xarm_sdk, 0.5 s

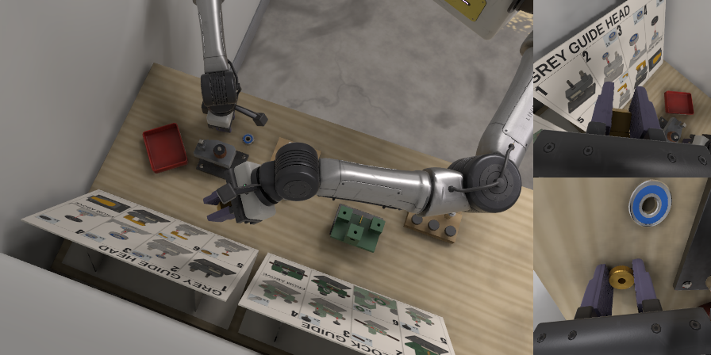R 542 -207 14, 0 0 -100, 84 54 0, 26. L 750 25 321, 72 -42 -56, -51 -86 0, 22. Camera 859 267 1237, -22 -23 -95, -71 71 0
right.set_servo_cartesian([541.6, -207.3, 13.7, -179.9, -0.2, 122.9])
right.set_gripper_position(239)
left.set_servo_cartesian([749.7, 25.0, 321.5, 179.5, -56.2, -30.0])
left.set_gripper_position(195)

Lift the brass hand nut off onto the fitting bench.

right.set_servo_cartesian([541.5, -207.4, 19.0, -180.4, -0.3, 122.5])
right.set_gripper_position(347)
left.set_servo_cartesian([749.8, 25.0, 321.6, 179.6, -56.2, -30.0])
left.set_gripper_position(3)
